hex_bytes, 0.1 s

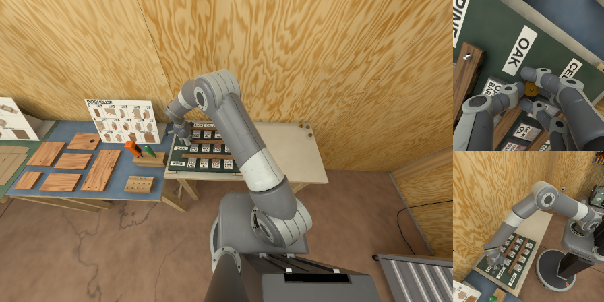R -258 810 552, -4 100 8, -43 -8 90, 20, tips 0 -17 174, 30 -3 173, 0 26 179, -30 -4 173. Base. Camera 878, 0 87 50, 100 0 0

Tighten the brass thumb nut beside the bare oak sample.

8077FE8028167F28F0F73800800800800800800800800800800800800800800800
